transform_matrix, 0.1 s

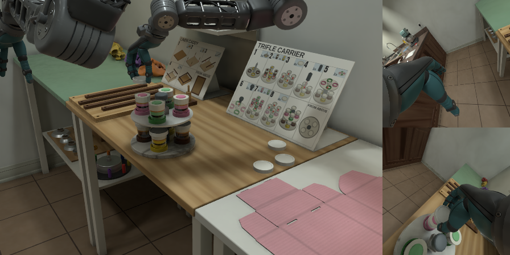R 458 -158 226, 0 -1 -100, 97 -26 0, 50, tips 15 11 124, 24 75 125, 6 77 126, -10 43 56. L 632 148 282, 0 0 -100, -100 0 0, 96, tips 15 12 123, 21 -106 124, 4 -106 125, -13 -107 122. Base. Camera -246 750 551, 46 -79 -40, -87 -50 -1
right matrix: 0.262 0.965 0.001 0.458 0.965 -0.262 -0.005 -0.158 -0.005 0.002 -1.000 0.226; gripper: 0.050; thumb: 0.015 0.011 0.124; index: 0.024 0.075 0.125; middle: 0.006 0.077 0.126; ring: -0.010 0.043 0.056
left matrix: 0.000 -1.000 -0.001 0.632 -1.000 0.000 0.000 0.148 0.000 0.001 -1.000 0.282; gripper: 0.096; thumb: 0.015 0.012 0.123; index: 0.021 -0.106 0.124; middle: 0.004 -0.106 0.125; ring: -0.013 -0.107 0.122
base: 0.000 0.000 0.000

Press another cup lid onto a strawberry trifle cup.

right matrix: 0.263 0.965 0.002 0.459 0.965 -0.263 -0.003 -0.157 -0.003 0.003 -1.000 0.212; gripper: 0.035; thumb: 0.016 0.039 0.119; index: 0.022 0.062 0.122; middle: 0.006 0.063 0.122; ring: -0.010 0.043 0.055
